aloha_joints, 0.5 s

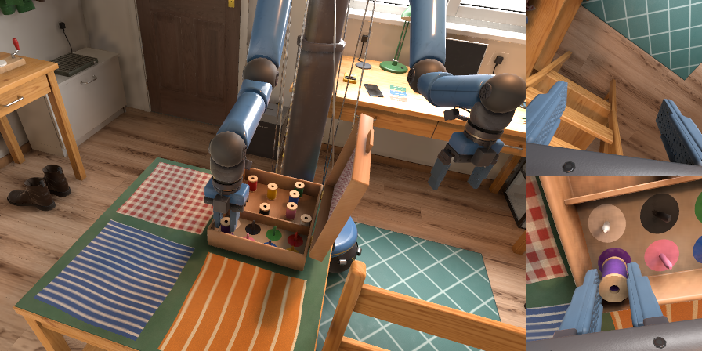R joints 19 29 61 0 -90 4, 574 -388 838, 0 0 -100, 39 92 0, 29. L joints -8 36 78 0 -113 8, 622 141 995, 0 0 -100, 0 100 0, 94. Torso joints 730. Base. Camera 1171 -422 1465, -77 15 -62, 13 99 8
[-0.138, 0.620, 1.359, 0.000, -1.979, 0.138, 1.00, 0.335, 0.497, 1.069, -0.003, -1.565, 0.070, 0.30, 0.730, 0.000, 0.000, 0.000]

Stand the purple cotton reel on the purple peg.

[-0.137, 0.620, 1.359, 0.000, -1.979, 0.137, 1.00, 0.335, 0.504, 1.023, -0.003, -1.524, 0.071, 0.19, 0.730, 0.000, 0.000, 0.000]
